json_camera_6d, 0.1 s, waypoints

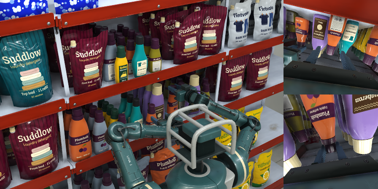R 163 -37 1973, -58 -34 74, -81 27 -51, 31. L 85 108 1825, -46 -29 84, -89 22 -41, 64. Base. Camera 2121, 0 -88 -47
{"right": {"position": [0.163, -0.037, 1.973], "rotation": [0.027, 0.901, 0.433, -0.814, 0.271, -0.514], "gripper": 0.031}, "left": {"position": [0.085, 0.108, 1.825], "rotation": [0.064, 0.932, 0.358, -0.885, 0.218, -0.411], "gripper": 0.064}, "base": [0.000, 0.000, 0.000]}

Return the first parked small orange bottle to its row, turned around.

{"right": {"position": [0.166, -0.044, 1.993], "rotation": [0.021, 0.903, 0.430, -0.895, 0.209, -0.394], "gripper": 0.000}, "left": {"position": [0.087, 0.108, 1.830], "rotation": [0.072, 0.930, 0.361, -0.857, 0.242, -0.455], "gripper": 0.064}, "base": [0.000, 0.000, -0.001]}
